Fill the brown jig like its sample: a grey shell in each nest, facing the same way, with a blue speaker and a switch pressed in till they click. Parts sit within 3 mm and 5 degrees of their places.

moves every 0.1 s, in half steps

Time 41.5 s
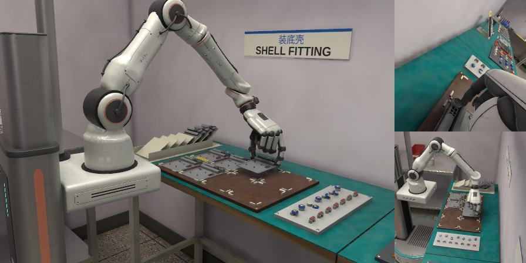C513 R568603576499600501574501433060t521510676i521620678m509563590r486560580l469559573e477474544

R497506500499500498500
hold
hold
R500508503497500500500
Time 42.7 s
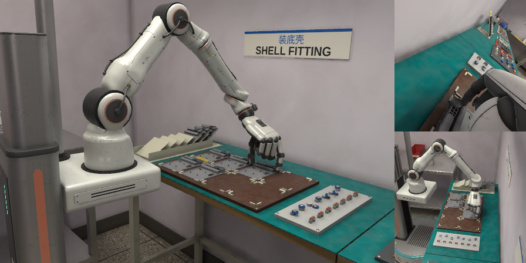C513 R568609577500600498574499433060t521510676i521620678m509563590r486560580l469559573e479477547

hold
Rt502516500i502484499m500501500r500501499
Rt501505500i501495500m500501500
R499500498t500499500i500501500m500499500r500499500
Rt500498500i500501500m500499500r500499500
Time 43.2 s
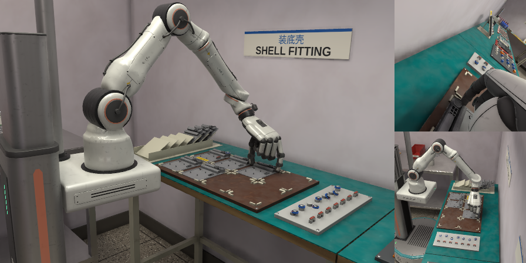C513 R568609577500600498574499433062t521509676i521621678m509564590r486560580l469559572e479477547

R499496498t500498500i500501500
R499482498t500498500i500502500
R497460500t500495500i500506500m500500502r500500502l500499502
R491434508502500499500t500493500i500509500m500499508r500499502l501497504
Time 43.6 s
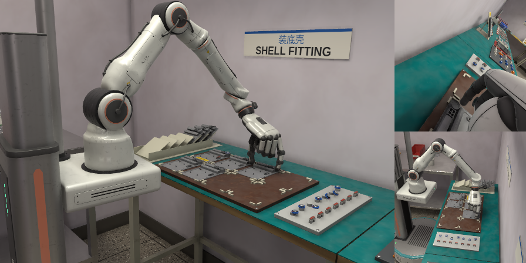C513 R568605577500600498574498433066t521507676i520624678m509563590r486559580l469559573e477475546

R478420518503500497500t501495500i501506500m500499508r500498508l501498507
R459426538503500495500t501498500m500500509r500499506l501499504
R440448556506500492500m500500508r500499504l500499503
R430470570509500492500m500500507r500500503l500500502
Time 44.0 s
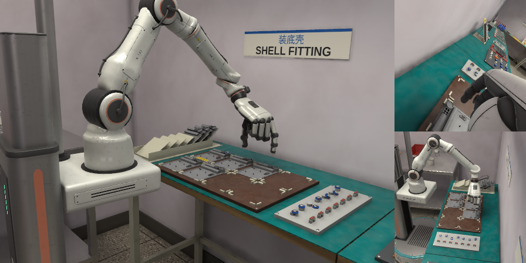C513 R562592583504600501574498433073t521502676i521630678m509562599r486558587l469556579e468469543

R426484573511500491500t500501500l500500502
R426492573511500491500r500500503l501500502
R423492576511500491500r500500503l501500502
R424492575511500491500l501500502
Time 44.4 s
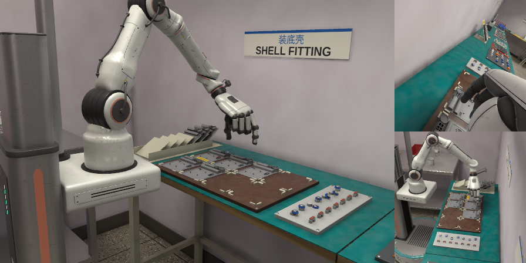C513 R544588602513599509574497432072t522502676i521630678m509562605r486557590l470556581e459467546

R424492575511498491500r499500503l500500503
R423494573511498491500
R423494573511500491500
R426494573511500491500r500500501
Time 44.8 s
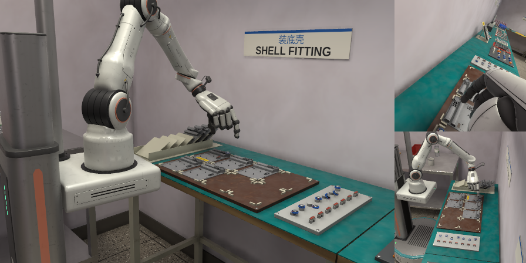C513 R528586618521596516573495432072t522502676i521630678m509562605r485557593l469556584e452467550

R427492572512498493500
R427492572512498493500
R427492572511498491500
R426494573511498491500
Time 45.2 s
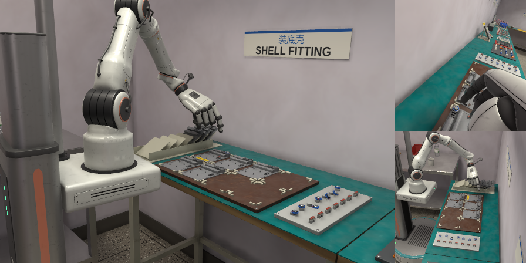C513 R512585635528593524574495432072t522502676i521630678m509562605r486557594l469556584e446469557

R427492572511500491500
R427492572511500491500
R430496570511498491500
R443512567509498492500
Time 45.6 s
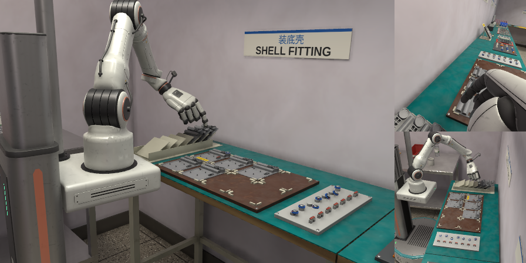C513 R497583652535589530573494432072t522502676i521630678m509562605r486557594l469556584e439474565

R465528555507498496500
R485536535506498498500
R500532516
R504518505
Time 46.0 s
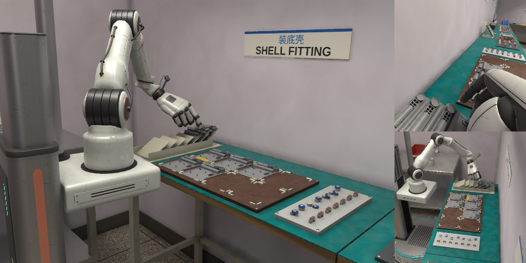C513 R492590660537587533573494432072t522502676i521630678m509562605r486557594l469556584e437481573

hold
hold
hold
hold
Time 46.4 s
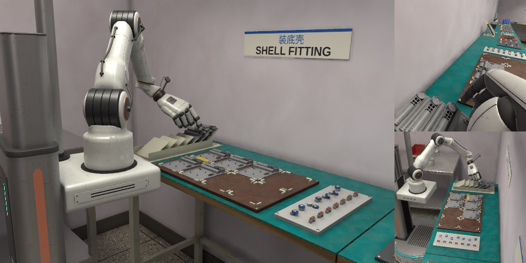C513 R492591661537587534573495432072t522502676i521630678m509562605r486557594l469556584e437481573

hold
R507510502t500506500i500495500
R511522507
R512526508t500506500i500495500
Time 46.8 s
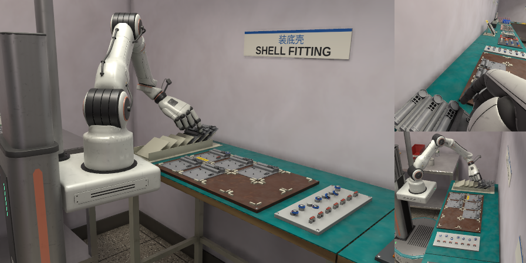C513 R494594662537587533573495432065t522507676i521626678m509562605r486557594l469556584e438482575

R508520506501500502500t500506500i500495500
R504510502t500501500i500495500
Ri500495500
R502500499500500500500i500494500
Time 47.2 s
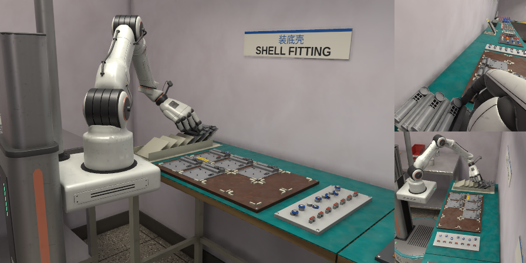C513 R495596663537587534573495432063t522508676i521623678m509562605r486557594l469556584e438484576

Ri500499500
Rt500509500i501493500m500500499r500500499l501500499
Rt500517500i501486500m500500496r500500496l501501496
R502496499t500522499i501480499m500500495
R509488505m500500495r500500496l501501496
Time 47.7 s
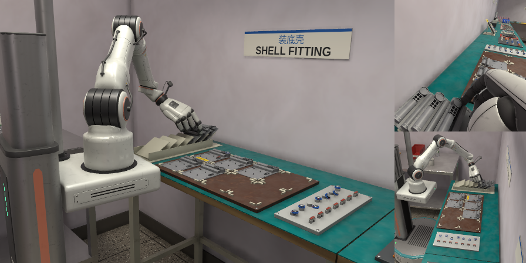C513 R495596663537587533573495432059t522511676i521621678m509562602r486557591l470557581e438484577

R521474516t501521499i502479499m500500495r500500496l501501497
R539458532m500500496r500501496l501501497
R552446545m500500496r500501496l500501497
R556442547m500500496r500501496l500501497
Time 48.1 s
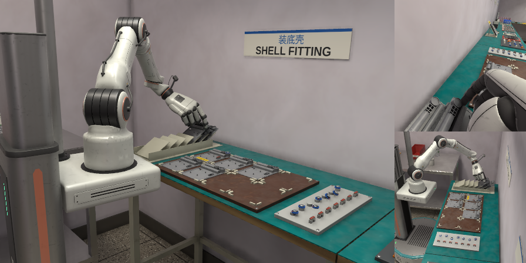C513 R502588670536587533573496432059t521511676i522621678m509562596r486558586l470558577e442486578

R550442539
R531444513500500500500m500500496r500501496l500501497
R515452477498500501500
R512472441498498504500m500501497r500501497l500501497
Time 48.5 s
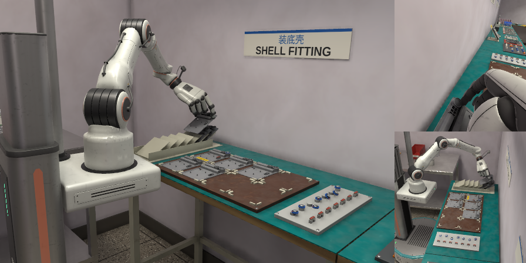C513 R510577673535588532573495432059t521511676i522621678m509562591r486559582l469559574e445486577

R518496411495500507500
R522512397494500508500i501480499m500502498r499502498
R522512394491500508500
R524512390491502508500
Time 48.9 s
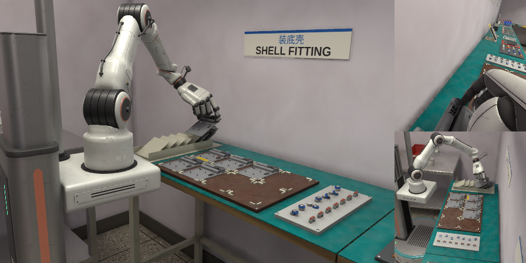C513 R514579653530591529574497433060t521511676i521621678m509564589r486560579l469560572e446474564

R524512390490502510500
R524512390490502510500
R524512390489500509500
R524512390489500509500
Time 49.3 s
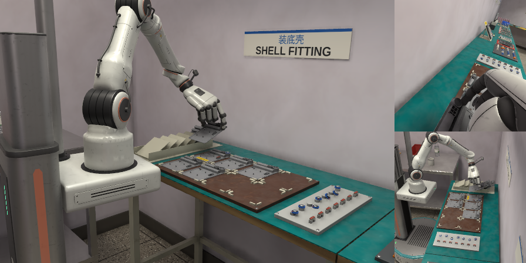C513 R519582629523594523574498433060t521511676i521621678m509564589r485561579l469560572e448466551

R524512390489502509500
R524512393489502509500
R525512392489502509500
R526512389489502509500
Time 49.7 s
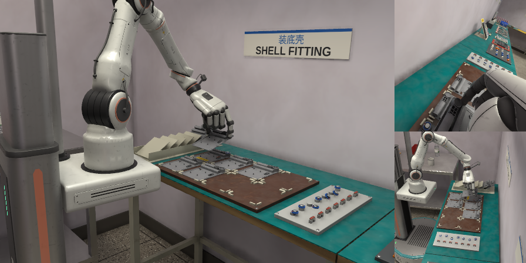C513 R524585606517597516574498433060t521511676i521621678m509564589r485561579l469560572e449462540

R524512390491500508500
R524512393491500508500
R524512393489502509500
R525512395489502509500
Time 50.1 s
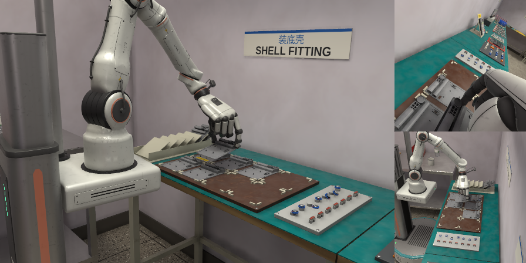C513 R529588585510599511575500434060t521511676i521621678m509564589r485561579l469560572e448459530

R525512395489502509500
R524514390491502508500
R524518393489500506500
R520534411489500506500
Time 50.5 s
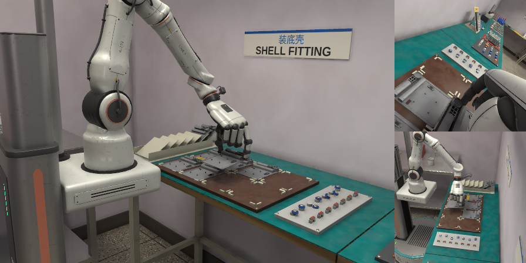C513 R535592558502600504575501433060t521511676i521621678m509564589r485561579l469560572e448457524

R517552429491500505500
R510554458
R503542485
R502522499
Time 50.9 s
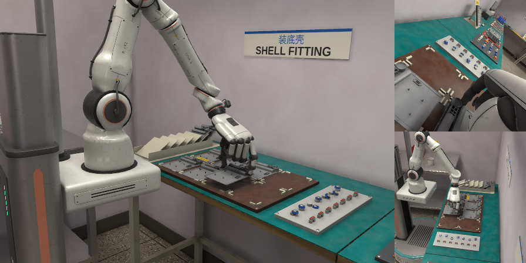C513 R537603548500600501575501434060t521511676i521621678m509564589r485561579l469560572e455459526

hold
hold
Rt502521499
R498500501498502501500
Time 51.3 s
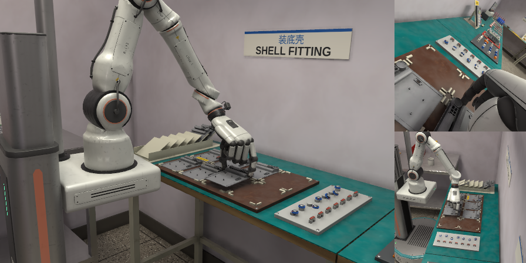C513 R537604548500600500575500433060t522511676i521621678m509564589r485561579l469560572e456460527

R497508503
R497518503496504501500
R497520503
R498516501
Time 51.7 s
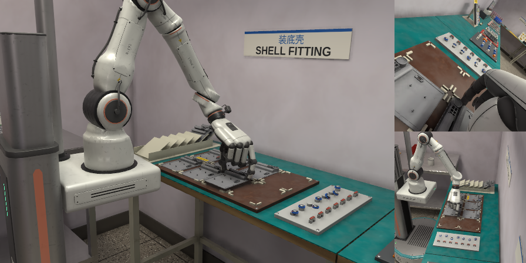C513 R536607549499600498573499432060t522511677i521621678m509564589r485561579l469560572e459461530

R500512500
R500510500
hold
hold
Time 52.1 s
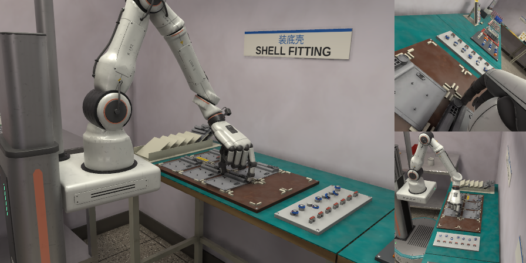C513 R536609549499600498573499432060t522511676i521621678m509564589r485561579l469560572e461462531

R499498498
R499496498
R499498498
R499502498
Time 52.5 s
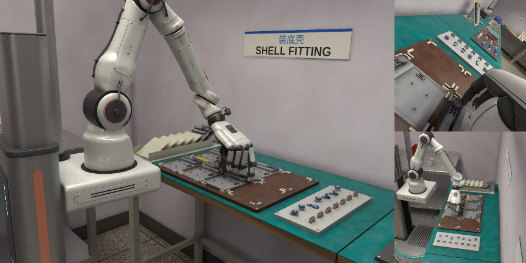C513 R536609549499600498573499432060t522511677i521621678m509564589r485561579l469560572e460462531

hold
hold
R499488498
R499476498
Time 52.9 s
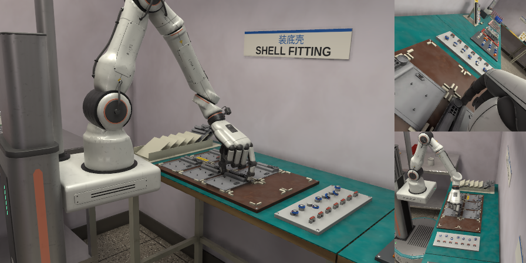C513 R536607549499600498573499432060t522511677i521621678m509564589r485561579l469560572e460462531

R500480500
R500492500498500501500
hold
hold
